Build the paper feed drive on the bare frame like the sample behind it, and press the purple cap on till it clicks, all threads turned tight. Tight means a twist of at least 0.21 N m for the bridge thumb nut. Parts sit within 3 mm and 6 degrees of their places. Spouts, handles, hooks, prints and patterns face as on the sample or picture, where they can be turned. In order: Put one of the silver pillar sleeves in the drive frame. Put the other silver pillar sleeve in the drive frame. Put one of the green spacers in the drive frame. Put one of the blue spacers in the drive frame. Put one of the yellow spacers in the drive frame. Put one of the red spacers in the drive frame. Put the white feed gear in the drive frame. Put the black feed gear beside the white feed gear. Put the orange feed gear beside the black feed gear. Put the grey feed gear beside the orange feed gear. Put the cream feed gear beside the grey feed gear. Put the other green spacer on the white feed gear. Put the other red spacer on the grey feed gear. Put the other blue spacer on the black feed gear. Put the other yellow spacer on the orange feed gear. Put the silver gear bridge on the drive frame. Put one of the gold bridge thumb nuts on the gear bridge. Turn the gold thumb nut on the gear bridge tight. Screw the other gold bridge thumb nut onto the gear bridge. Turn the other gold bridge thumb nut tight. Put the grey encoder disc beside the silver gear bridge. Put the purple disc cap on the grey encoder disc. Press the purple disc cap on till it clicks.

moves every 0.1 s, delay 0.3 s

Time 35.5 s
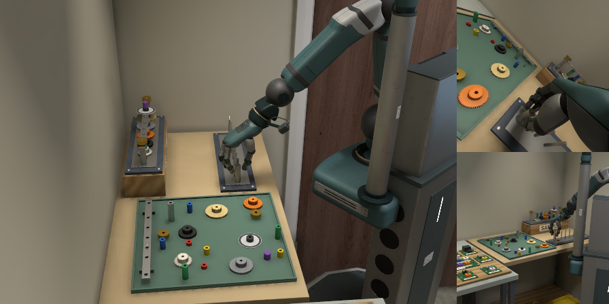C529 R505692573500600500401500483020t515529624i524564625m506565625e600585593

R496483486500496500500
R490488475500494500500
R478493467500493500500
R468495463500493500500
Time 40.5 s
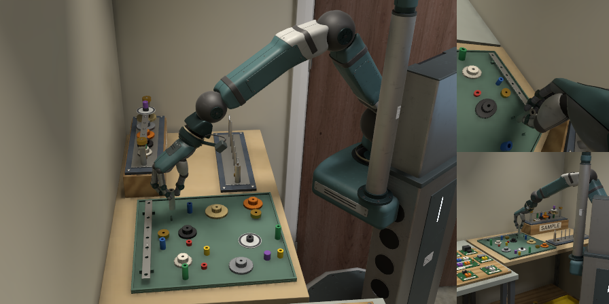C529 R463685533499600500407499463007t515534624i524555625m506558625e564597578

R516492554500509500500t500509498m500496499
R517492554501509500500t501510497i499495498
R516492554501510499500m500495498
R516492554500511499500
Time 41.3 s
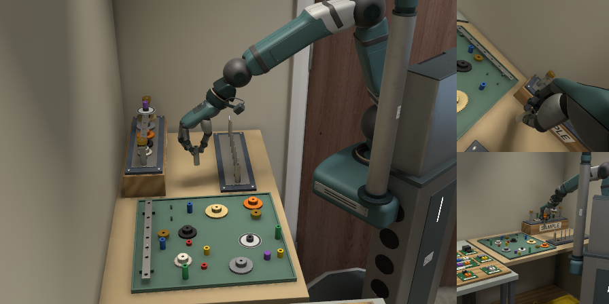C529 R477678575500600499401500489006t515535624i524555625m506558625e585587592

R517492556501513500500
R517492556501513500500
R516492556501513500500
R517493556501513499500
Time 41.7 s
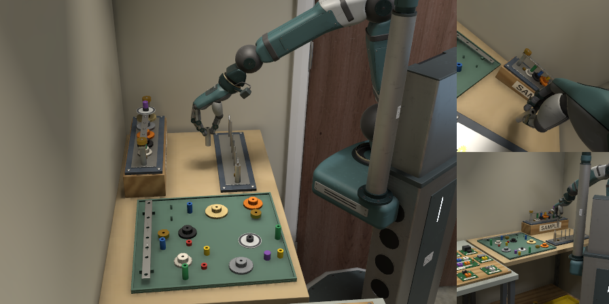C529 R484674596500600499400500506006t515535624i524555625m506558625e594585595

R517493556500514499500
R517492554500513500500
R515494548501511500500
R512498539501509500500
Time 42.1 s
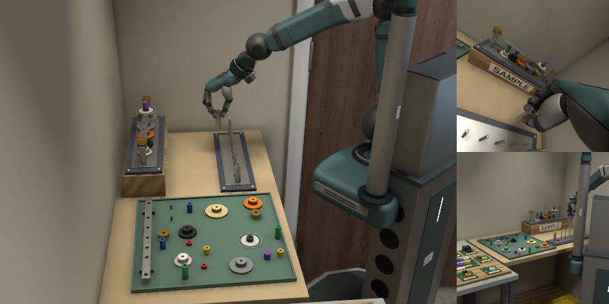C529 R492671618500600500403500525006t515535624i524555625m506558625e600585595

R508505526500506500500
R504510513
R502508506
R501503503501500500500
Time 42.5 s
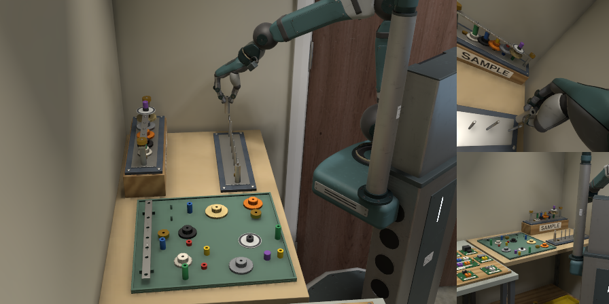C529 R498669637500600500409500540006t515535624i524555625m506558625e601585596

hold
hold
R500501501
R500502501
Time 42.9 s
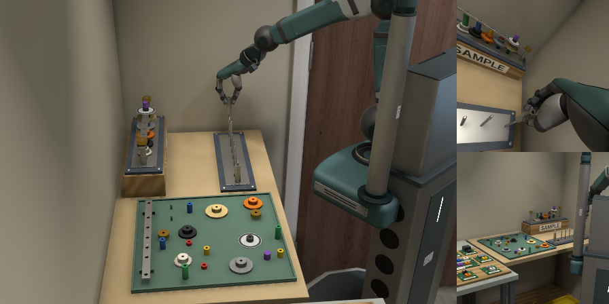C529 R499672640500600500410500543006t515535624i524555625m506558625e600585597

R500503500
R500503500
R500504500
R500504500
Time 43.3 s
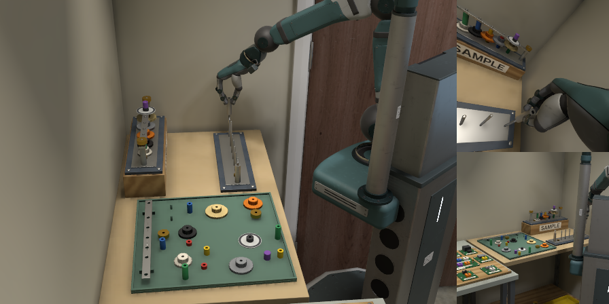C529 R499673640500600500410500543006t515535624i524555625m506558625e600585597

hold
hold
hold
R501506500
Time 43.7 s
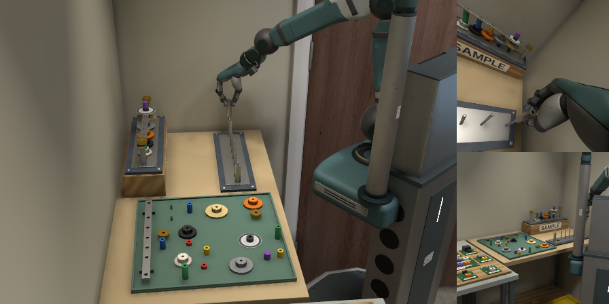C529 R499674640500600500409500543006t515535624i524555625m506558625e599585597

R501514499
R500521499
R500526500
R501531500
R500528500
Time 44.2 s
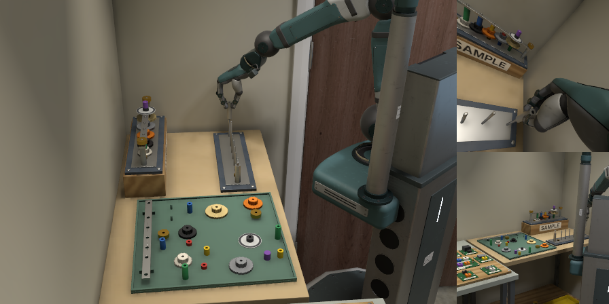C529 R499677640500600500409500543006t515535624i524555625m506558625e598585598

R500521499
R500514500t501507498i499496499m500496499
R500508500t500502500i499499500m500499500
Rt500499500i500501500m500501500
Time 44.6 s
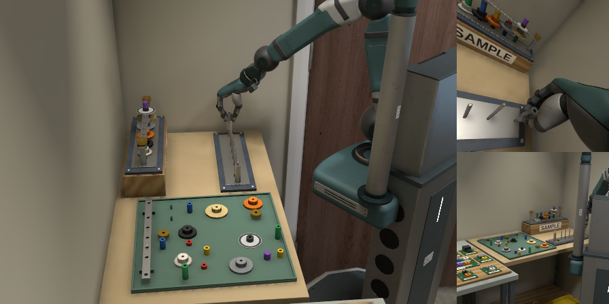C529 R499687640500600500409500543006t515535624i525555625m506557625e593586600

Rt500497500i500503500m500503500
Rt500495500i500505500m500505500
hold
Rt500498500i500505500
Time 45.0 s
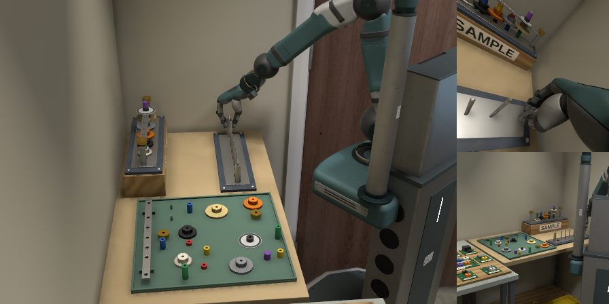C529 R499693640500600500409500542008t515534624i524555626m506558625e590586601

Ri500505500m500502500
hold
hold
Ri499501500
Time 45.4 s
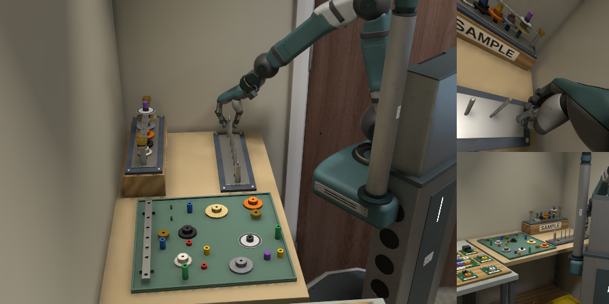C529 R499692640500600500409500542017t514529624i524560625m506563625e590586601

hold
hold
R500491500
R500481500
R500468500
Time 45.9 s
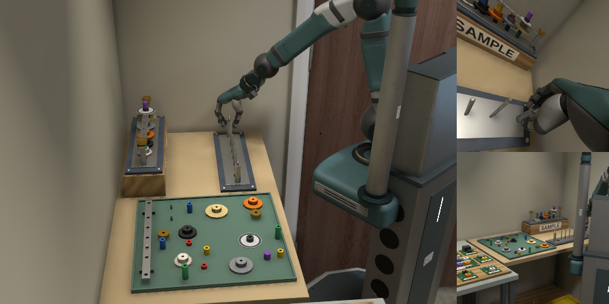C529 R499692640500600500409500542019t515530624i524564625m506564625e590586601

R500460499t501499500i500501500m500501500
R502463493500499500500
R504473485500497500500
R507487472500494499500t500499500m500501500
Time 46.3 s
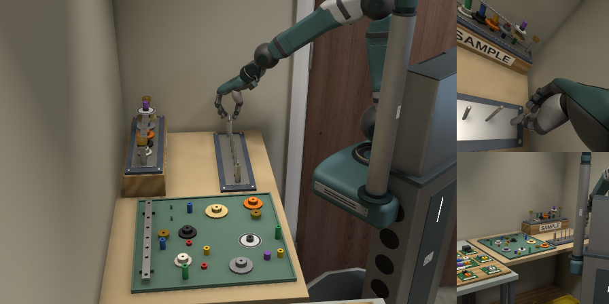C529 R499683640499600500409499542019t515530624i523564625m506564625e594585599

R509497459500491499500
R510502451500489500500
R511504447499488500500
R512504445499487500500
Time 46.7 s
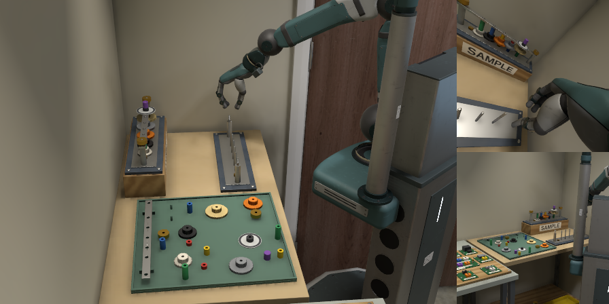C529 R501673632500600500407500537021t515528624i524565625m506565625e603585595

R512504444499486500500
R512504444499485500500
R511504444499485499500
R511504443499484499500
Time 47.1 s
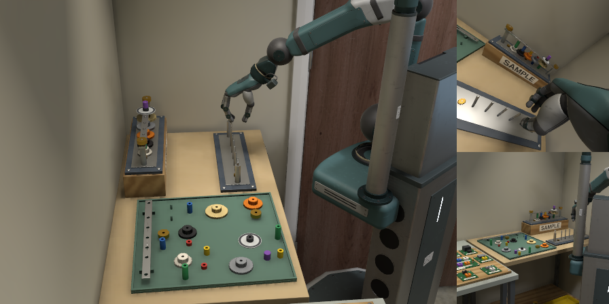C529 R506674610500600501402499519022t515528624i524565625m506565625e613585592

R512504442499484500500
R513505442499483500500
R513504443499483500500
R512504443499483500500
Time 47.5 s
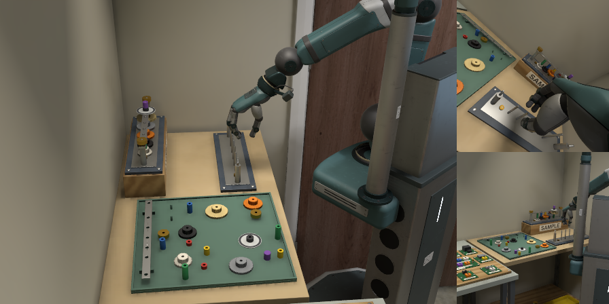C529 R511676588500600501400500497022t515528624i524565625m506565625e619586594

R513504442499484500500
R513504442499484500500
R513504442499484500500
R513504442499484500500
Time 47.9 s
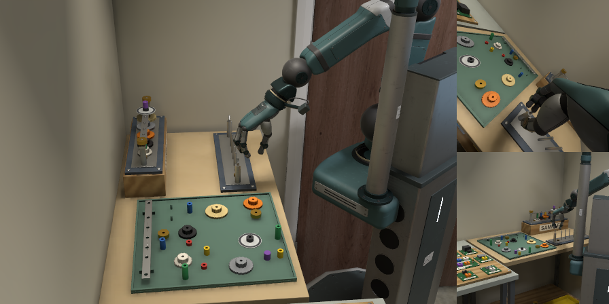C529 R516678566500600501404500472022t515528624i524565625m506565625e619586597

R514504442499485499500
R514504442499485499500
R514504443499486500500
R514505445499487500500
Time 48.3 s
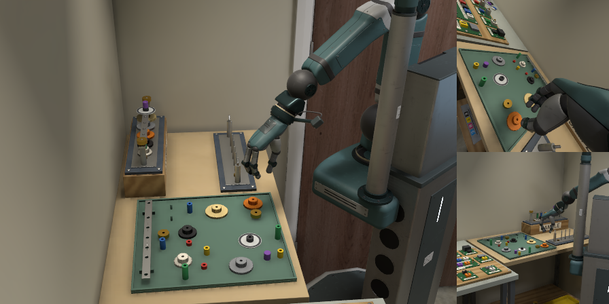C529 R520679543500600501413500451022t515528624i524565625m506565625e613585598

R514507449499488500500
R510514462499492500500
R507522476499495500500
R504523487
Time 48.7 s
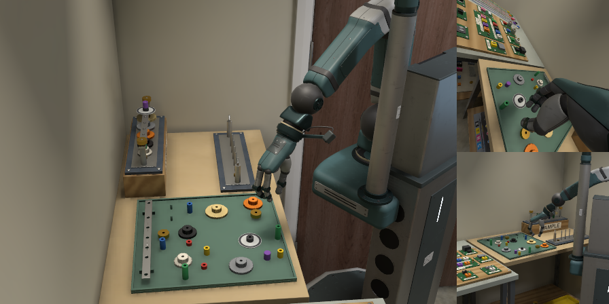C529 R525681521500600501424501435022t515528624i524565625m506565625e604585593

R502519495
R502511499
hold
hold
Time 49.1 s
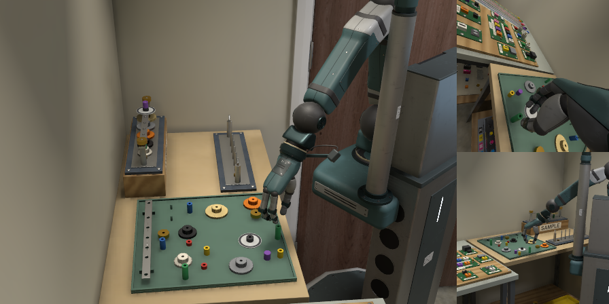C529 R527689513500600500429500430022t515528624i524565625m506565625e597585586

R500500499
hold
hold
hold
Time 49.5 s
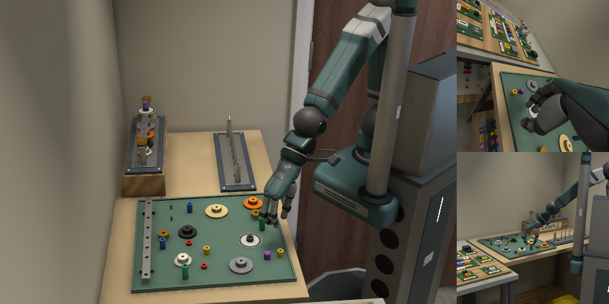C529 R528691512500600500429500430022t515528624i524565625m506565625e596586585

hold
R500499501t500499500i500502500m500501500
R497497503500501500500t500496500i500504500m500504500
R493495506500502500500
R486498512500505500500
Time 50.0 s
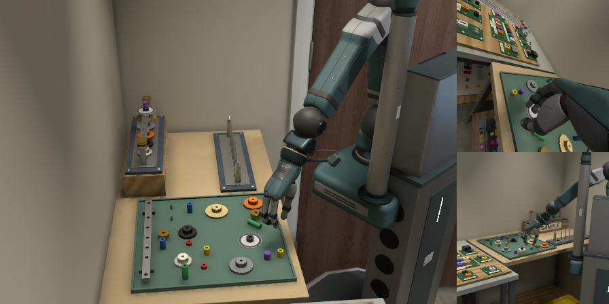C529 R528691512500600500429500430022t515528624i524565625m506565625e596586584

R479502519500507500500
R475505522500508500500
R476505522500508500500
R482505517500506500500
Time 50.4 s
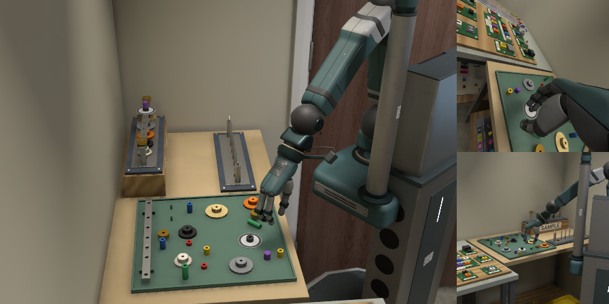C529 R525690515500600500426500433029t515525624i524569625m506569625e596586585

R488505511
R494503506
R498501503500501500500
hold
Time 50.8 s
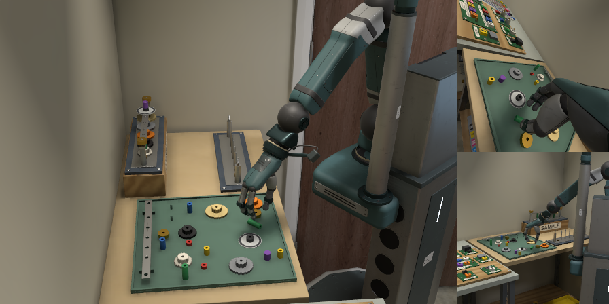C529 R516692523500600500419500441030t515524624i524569625m506569625e593586585

hold
hold
Rt500496501i500506501m500496498
Rt500485502i498517502m499483486
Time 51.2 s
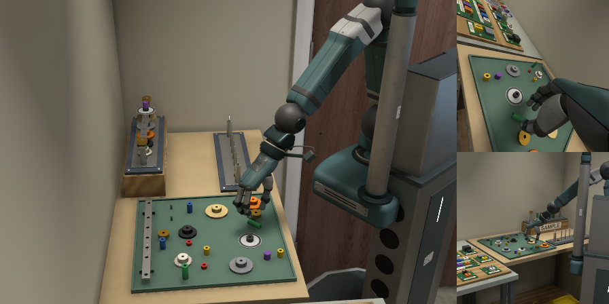C529 R514693524500600500418500442030t515524624i524569625m506569625e592586584

Rt500473501i496526501m499477470
Rt500469498i495530497m500480459
Rt500476497i494521496m501491467
Ri495511497m501499481
Rm500499491
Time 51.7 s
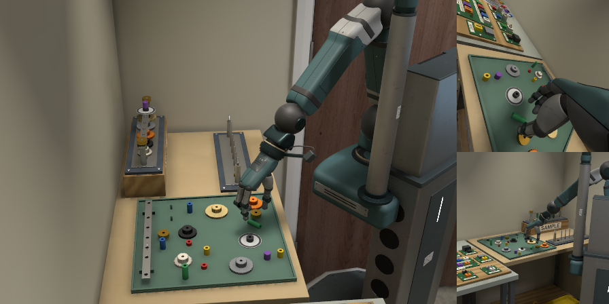C529 R514693524500600500418500442042t515511626i522585628m505553611e592586584

Rm500499495
Rt500510502i499494502
Rt500517502i500489502
Rt500515501i500488501
